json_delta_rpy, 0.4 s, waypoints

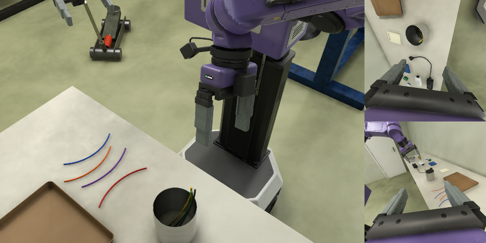R 439 -204 299, 34 91 -26, 94 -35 0, 94. L 515 240 258, 34 22 -91, -93 22 -30, 94. Camera 892 449 742, -53 -43 -74, -63 78 0

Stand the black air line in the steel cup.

{"done": true}
